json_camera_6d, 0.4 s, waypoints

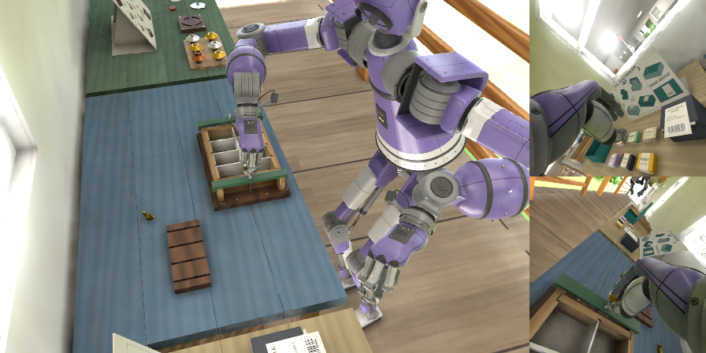R -36 -28 1253, -12 78 61, 20 62 -76, 8, tips 15 34 124, 23 55 125, 6 59 125, -10 37 62. L 200 213 822, -21 96 19, 66 0 75, 22, tips 15 -28 124, 23 -65 125, 7 -66 125, -10 -40 66. Base. Camera 946, 0 -73 -69
{"right": {"position": [-0.036, -0.028, 1.253], "rotation": [0.973, -0.030, 0.227, 0.196, 0.623, -0.758], "gripper": 0.008, "thumb": [0.015, 0.034, 0.124], "index": [0.023, 0.055, 0.125], "middle": [0.006, 0.059, 0.125], "ring": [-0.010, 0.037, 0.062]}, "left": {"position": [0.200, 0.213, 0.822], "rotation": [-0.720, -0.286, 0.633, 0.660, 0.000, 0.751], "gripper": 0.022, "thumb": [0.015, -0.028, 0.124], "index": [0.023, -0.065, 0.125], "middle": [0.007, -0.066, 0.125], "ring": [-0.010, -0.040, 0.066]}, "base": [0.000, 0.000, 0.000]}

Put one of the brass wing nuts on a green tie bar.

{"right": {"position": [-0.038, -0.017, 1.262], "rotation": [0.972, -0.037, 0.233, 0.204, 0.628, -0.751], "gripper": 0.000, "thumb": [0.015, 0.042, 0.122], "index": [0.023, 0.052, 0.124], "middle": [0.006, 0.054, 0.123], "ring": [-0.010, 0.038, 0.062]}, "left": {"position": [0.199, 0.213, 0.823], "rotation": [-0.720, -0.286, 0.633, 0.660, 0.000, 0.751], "gripper": 0.022, "thumb": [0.015, -0.029, 0.124], "index": [0.023, -0.065, 0.125], "middle": [0.007, -0.066, 0.125], "ring": [-0.010, -0.040, 0.065]}, "base": [0.000, 0.000, 0.000]}
